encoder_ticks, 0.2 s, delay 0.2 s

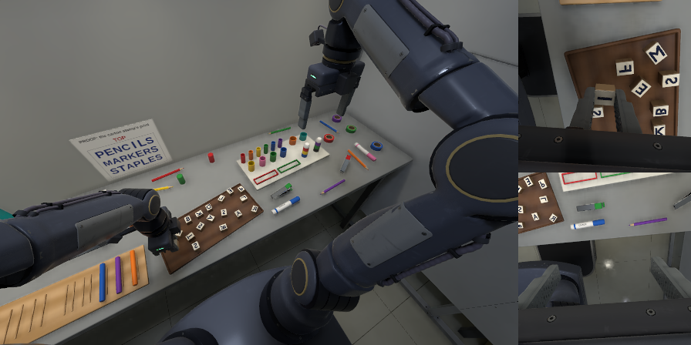R joints 27 -3 23 73 -19 107 -11, 336 -365 377, 0 0 -100, 0 -100 0, 110. L joints -50 25 -29 120 -9 45 112, 348 93 71, 0 0 -100, 99 -12 0, 23. Torso joints 438. Base. Camera 40 -37 648, 58 -30 -76, -46 -89 0
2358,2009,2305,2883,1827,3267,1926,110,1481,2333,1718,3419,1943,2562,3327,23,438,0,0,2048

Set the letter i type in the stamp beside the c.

2357,2009,2305,2883,1826,3267,1926,110,1596,2280,1676,3282,1929,2701,3172,0,437,0,0,2048
